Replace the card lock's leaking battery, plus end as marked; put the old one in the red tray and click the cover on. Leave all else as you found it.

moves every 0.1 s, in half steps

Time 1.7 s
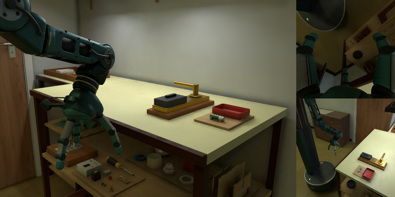C514 R462574403500600500548500588148t500416653i573542653m427542653e436490369

hold
R498494504507504496500
R494486510518512487500
R490472522523520484500
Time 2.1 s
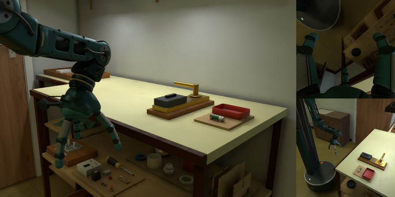C514 R462572405506599508553490584148t500416653i573542653m427542653e433491365

R484454535523524489500
R481442546523528491500
R481440551521530492500
R483440554520530495500
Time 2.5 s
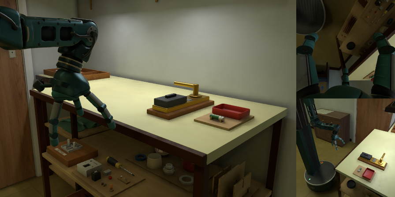C514 R458559415516596522568473568148t500416653i573542653m427542653e428492358

R483440554520530495500
R480438556518532499500
R477440560516534504500
R478448569510534508500
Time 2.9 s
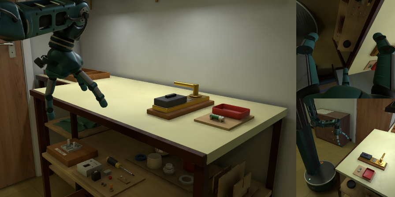C514 R453546428522593529582466546148t500416653i573542653m427542653e428492358

R477462576502532515500
R476472581493530520500
R477480583487526521500
R474484587483522522500
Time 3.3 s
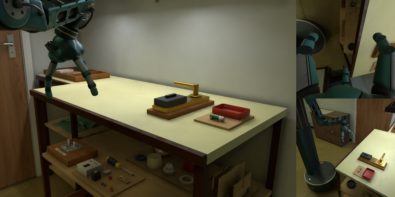C514 R447540445514597518594481529148t500416653i573542653m427542653e433489375

R473484588483522522500
R473482588485522518500
R474484582488522514500
R479488563490524511500
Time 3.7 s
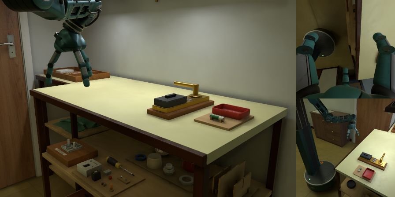C514 R441537463504600505599495513148t500416653i573542653m427542653e438478397

R488492539492524510500
R495496519495520507500
R499498505496514505500
hold
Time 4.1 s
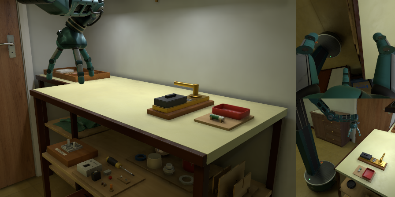C514 R439536467500600500600500500148t500416653i573542653m427542653e439474404

R502500499500502500500
hold
hold
B501500499
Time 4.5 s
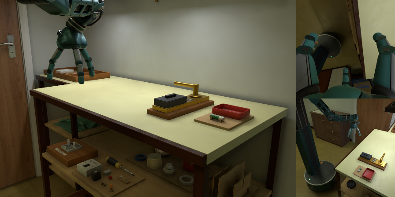C514 R439536467500600500600500500148t500416653i573542653m427542653e439474404

B508500490
B520500475
B534499458
B545498444
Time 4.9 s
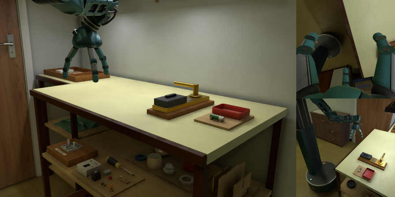C514 R455536472501600500600499491148t500416653i573542653m427542653e448474409

R510506508 B552497435
B555497432
R504500499 B555497433
B551497438
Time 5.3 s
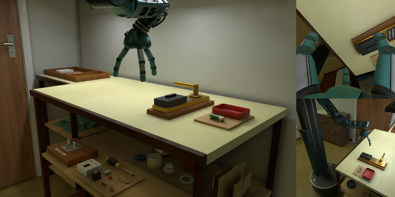C514 R497537482500600500596500471148t500416653i573542653m427542653e475474420

R497496494 B543498447
B532498461
B520499476
hold
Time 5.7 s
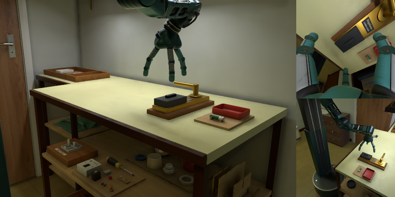C514 R520537483499600500592500461148t500416653i573542653m427542653e493474424

R491496498
hold
hold
hold
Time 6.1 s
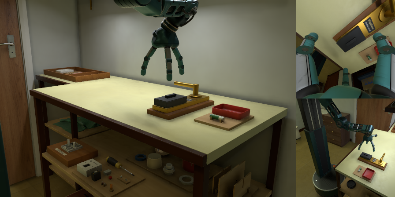C514 R517536483500600500592500461148t500416653i573542653m427542653e493474425

hold
hold
hold
hold
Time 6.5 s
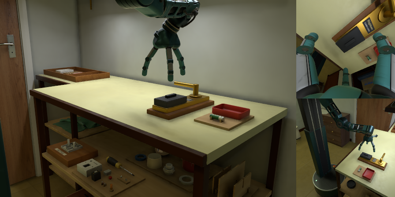C514 R518536483500600500592500461148t500416653i573542653m427542653e493474425

E503500
E518500
E535500
E543500
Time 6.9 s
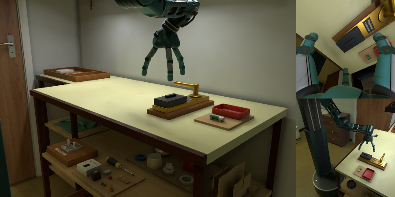C514 R518536483500600500592500461148t500416653i573542653m427542653e493474425

E533500
hold
hold
hold
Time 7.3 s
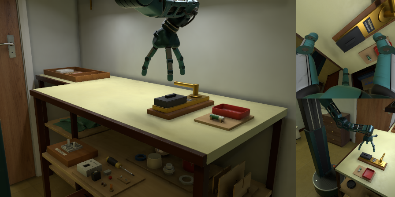C514 R518536483500600500592500461148t500416653i573542653m427542653e493474425

hold
hold
hold
R500500500504506499500
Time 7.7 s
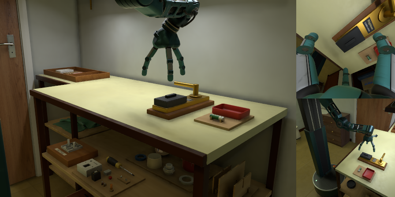C514 R518536483500600500592500461148t500416653i573542653m427542653e493474425

R499500499507514499500
R499500499507516499500
R500500500507514499500
R501500499504508499500
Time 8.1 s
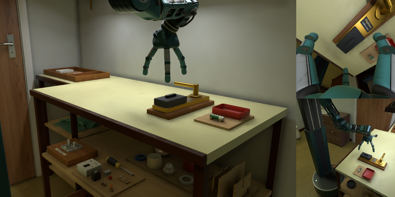C514 R518536483501600505587501451148t500416653i573542653m427542653e491477421

hold
hold
hold
R500498500
Re499508499
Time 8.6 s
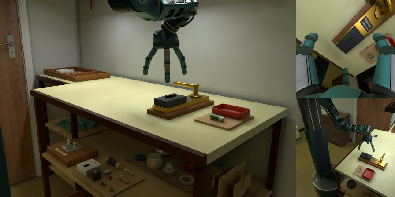C514 R518536483502600505587501451148t500416653i573542653m427542653e491477420

Re499516499
Re499522499
R499498501e500526500
Re501530501
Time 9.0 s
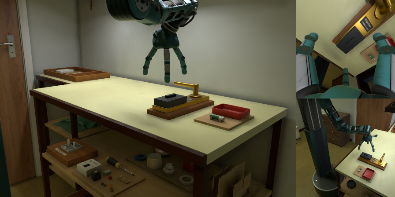C514 R518536483502600506587501451148t500416653i573542653m427542653e490482420

Re501534501
Re503536503
Re504538504
Re504536504
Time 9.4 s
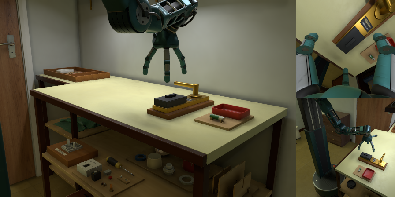C514 R518536483502600506587501451148t500416653i573542653m427542653e491490421

Re504534504
Re505532506
Re505530506
Re504524504
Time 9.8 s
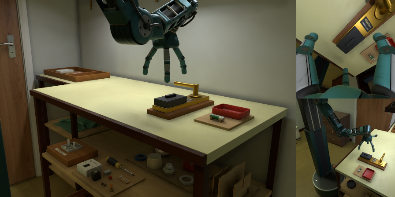C514 R518536483502600506587501451148t500416653i573542653m427542653e492497422

R501502499e504518504
Re503514503
R500502500
hold
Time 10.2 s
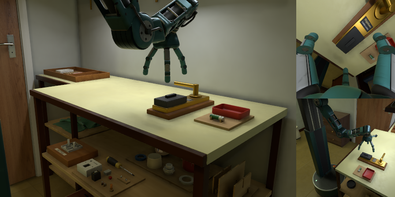C514 R518536483502600506587501451148t500416653i573542653m427542653e493500423

hold
hold
R503520497499498501500
R507542493496494504500
R515564489491490505500
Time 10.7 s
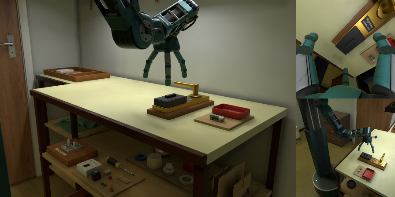C514 R518541482500600504588502453148t500416653i573542653m427542653e493500422

R519580488490488507500
R516578491491490505500
R510566493496492504500
R504544496499496501500
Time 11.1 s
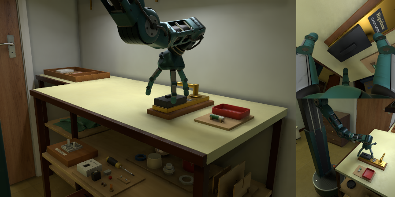C514 R521557480496600497591503460148t500416653i573542653m427542653e497496425

R500524497
R500508500
R500502500500500500500
hold
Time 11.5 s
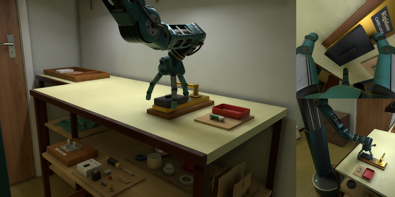C514 R522560480496600497592503460148t500416653i573542653m427542653e497496425

hold
Rt500505500m505497500
Rt500513503m514492503
Rt500536507m526485506
Rt500538505m526485504
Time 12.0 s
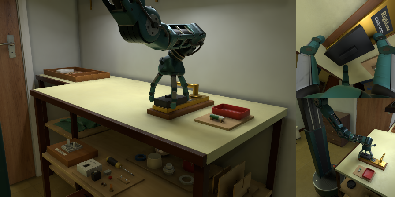C514 R522560480496600497592503460122t500440658i573542653m445532657e497496425

Rt500539501m526485501
Rt500539495m526485498
Rt500537491m525485495
Rt500537490m525486495
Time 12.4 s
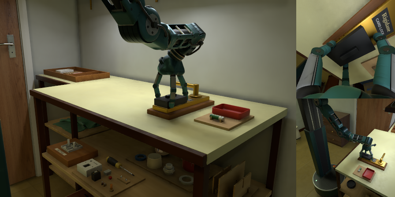C514 R521560480495600498592503461098t500461660i573542652m458524658e497496425

Rt500540487
Rt500540486
Rm526485494
Rt500538487m528484494
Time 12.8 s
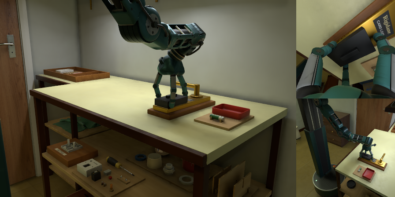C514 R521560480495600497592503462097t500464659i573542652m456525657e497496425

Rt500537487
Rm529483494
R501502499497504500500
R498500504496500504500
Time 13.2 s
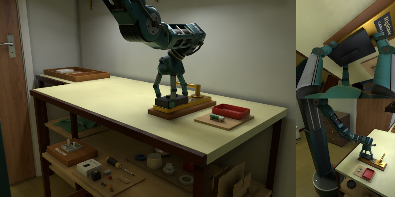C514 R521560480495600496592503462097t500465659i573542652m455526658e497495426

R496498507494498508500
R497496506494498508500
R500494503491498508500t500533488i498499501m532481493
R499494501491500508500i497499501m533481493
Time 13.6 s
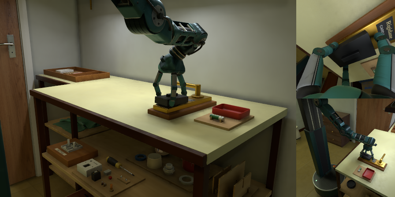C514 R520558481490599492593507465098t500468658i574543652m453527657e500490430

R500496500494502508500i496499502m534481493
Rt500531489i496499502m535481493
R500500497497502503500i495499502m536481493
hold
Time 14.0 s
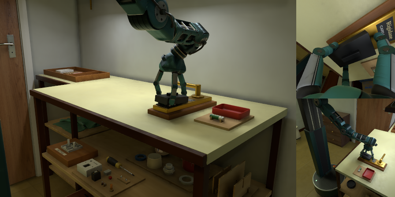C514 R520558481488599490593508465097t500468658i574543652m453527658e502488432

hold
R496500498500498500500
R493496501501494499500i497498501
R493484504504490493500i499500500
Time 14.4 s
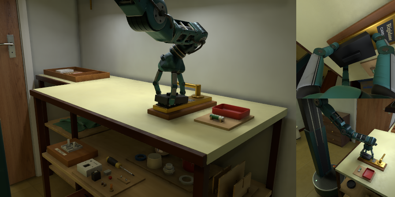C514 R520557482489599491595507468095t500471658i571541653m452528658e501488432

R491470505507490490500t500528490i499499501m537478493
R487460504507496493500m539478492
R481458506504502496500
R461470517
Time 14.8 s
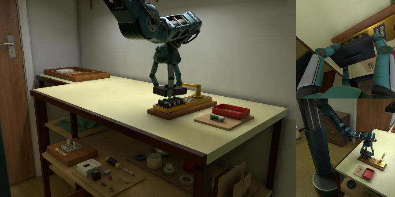C514 R516549483495600496596504471094t500474657i570541654m450529658e497494429

R435486527501496499500
R415502535501494499500
R405516539501494499500
R404532540501494499500
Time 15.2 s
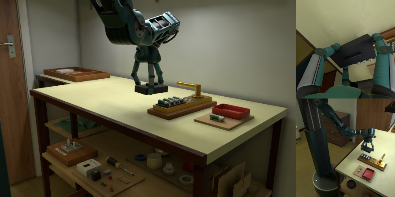C514 R498551491496600496597503475093t500474657i570540654m450529658e487497430

R411542536501494499500
R428550529500494500500
R448552521
R471552513503498500500
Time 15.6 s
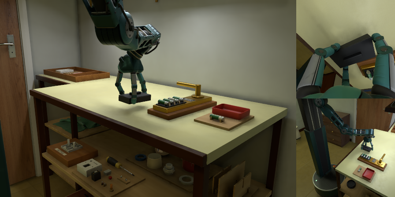C514 R483562496497600496598502478093t500474657i570540654m450529658e480498433

R491548505
R500536500
R501524499
hold
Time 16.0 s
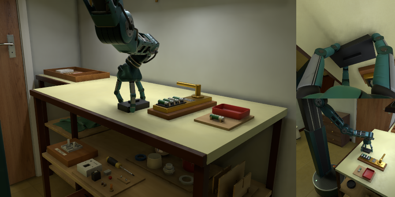C514 R483569496497600497598503479093t500474657i570540654m449529658e479497434

hold
R500504500
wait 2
Rt500505498m513493501
Rt500478498m486508498
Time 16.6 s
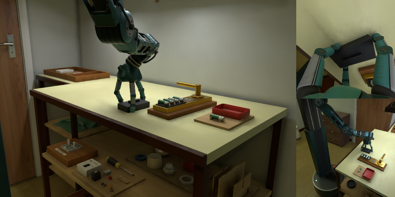C514 R483569496497600497598503479094t500474657i570540654m449529658e480497434

Rt500483497m484509497
Rt500484495m481511496
Rt500480497m492504498
Rt500486500m503498501
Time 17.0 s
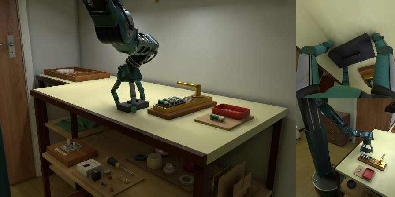C514 R483569497497600497598502479121t500452653i570541654m432539655e479497434

Rt500492502m508495502
Rt500500502m507496502
hold
Rm502499501
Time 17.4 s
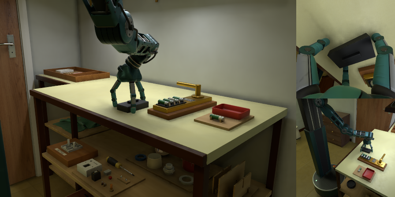C514 R483569496497600497598502479121t500444655i570541654m440535657e479497434

Rt500501500
hold
R500500500
R500490500
R500478500
R503460500t500502499m500500498
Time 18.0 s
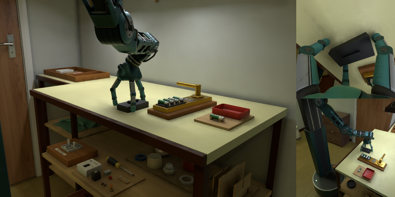C514 R483567496497600497598502479120t500445655i570541654m441534658e479498433

R509446497500504500500t500505499m499501497
R529440490500512500500t500506498m497502496
R550446481501520501500t500505498m498501497
R569462474504530502500t500504499m498501498
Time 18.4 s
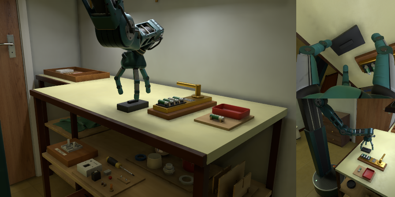C514 R489555495496600498596503471116t500451653i570541654m439535654e481499430

R582478470503536500500
R586488469503536500500
R586492469504536502500m500500499
R583494469504536502500
